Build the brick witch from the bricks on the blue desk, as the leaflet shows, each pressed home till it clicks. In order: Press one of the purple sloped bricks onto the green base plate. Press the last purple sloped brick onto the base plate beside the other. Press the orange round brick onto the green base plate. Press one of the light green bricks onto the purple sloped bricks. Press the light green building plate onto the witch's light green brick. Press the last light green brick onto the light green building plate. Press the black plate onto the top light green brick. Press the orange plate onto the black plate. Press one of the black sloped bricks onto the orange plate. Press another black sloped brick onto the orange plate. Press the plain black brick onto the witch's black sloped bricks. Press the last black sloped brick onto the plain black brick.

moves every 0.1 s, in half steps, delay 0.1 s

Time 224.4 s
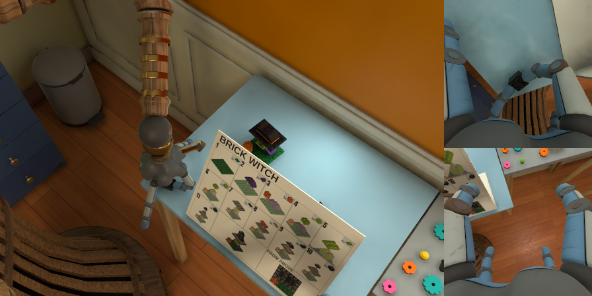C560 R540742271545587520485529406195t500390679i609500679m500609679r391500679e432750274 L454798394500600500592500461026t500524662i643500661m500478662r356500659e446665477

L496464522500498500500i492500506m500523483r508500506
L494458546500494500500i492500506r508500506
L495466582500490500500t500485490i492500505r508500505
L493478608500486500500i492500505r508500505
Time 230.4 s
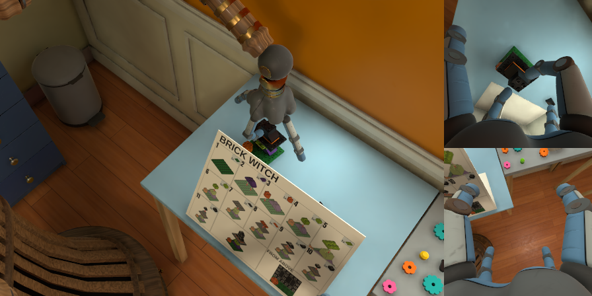C560 R540742271545587520485529406195t500390679i609500679m500609679r391500679e432751274 L526773424501600500576499565047t500533663i631500669m500467662r366500667e449653476

Li510500492r495500495
L498496500r495500496
L498494500
L500488498r495500496
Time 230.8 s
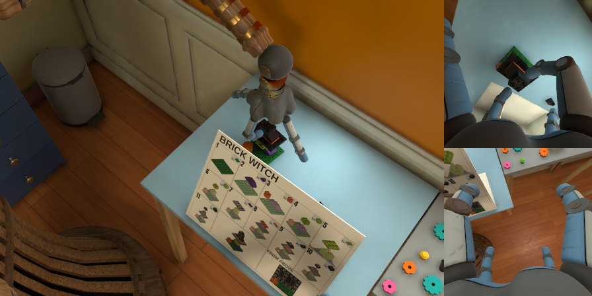C560 R540742271545587520485529406195t500390679i609500679m500609679r391500679e432751274 L526773424501600500576499565047t500533663i645500658m500466663r359500662e449653476

L504478494r495500496
L522476480498494498500r497500497
L548480458494486496500e528508466
L569488439490470488500r498500498e534518458
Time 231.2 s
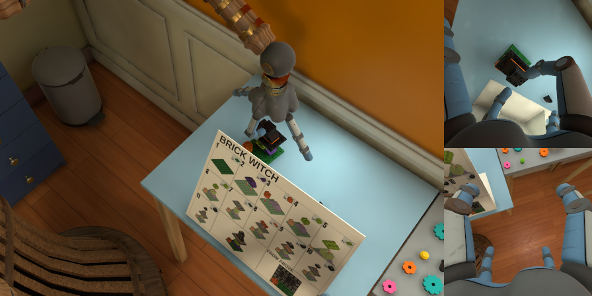C560 R540742271545587520485529406195t500390679i609500679m500609679r391500679e432750274 L530769421502600499574499567047t500533663i645500658m500466663r356500659e452652473

L583494429484446478500r496500496e524522466
L579498429480432470500r496500496e516532476
L569498435484434468500e504558484
L563500437488440466500e498594482
